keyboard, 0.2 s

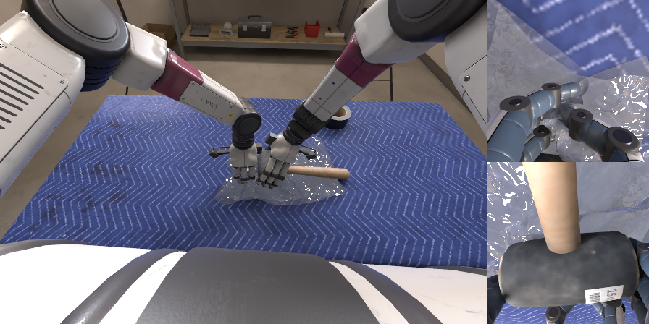R 73 530 396, -38 92 3, -8 0 -100, 103, tips 0 -60 146, 23 60 147, 0 61 147, -23 61 147. L -1 558 389, 0 100 -1, -9 1 100, 0, tips 0 -2 141, 23 3 143, 0 -17 148, -23 -5 144. Camera 580, 0 79 62, 100 0 0

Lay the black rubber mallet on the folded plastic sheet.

R> f8 s1 x14 L> ring 0 1 0
